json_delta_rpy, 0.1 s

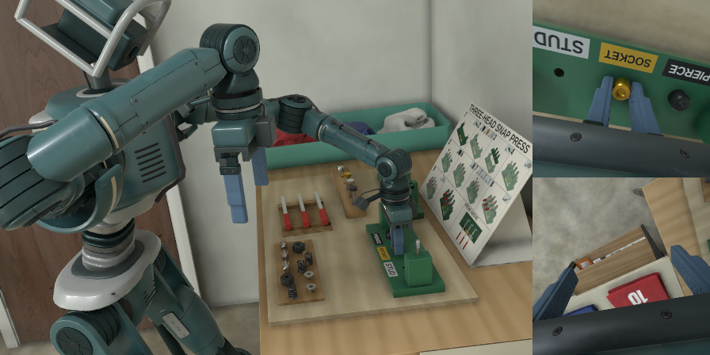R 383 -260 410, 0 0 -100, 0 100 0, 110. L 568 212 46, 0 0 -100, -26 97 0, 21. Base. Camera 610 -943 735, -26 88 -39, 97 23 -12

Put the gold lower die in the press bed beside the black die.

{"left": {"grip": 0.31}}
